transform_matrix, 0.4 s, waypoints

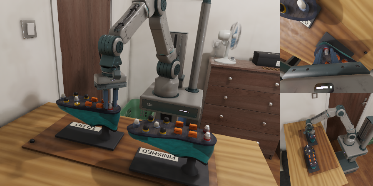R 564 -127 1011, 0 0 -100, 70 -71 0, 24. Base. Camera 1203 183 1334, -89 -27 -36, -31 95 6
matrix: 0.711 0.703 -0.005 0.564 0.703 -0.711 -0.001 -0.127 -0.004 -0.002 -1.000 1.011; gripper: 0.024
base: 0.000 0.000 0.000

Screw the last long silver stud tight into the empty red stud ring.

matrix: -0.181 0.984 -0.007 0.564 0.984 0.181 -0.002 -0.127 -0.001 -0.007 -1.000 1.011
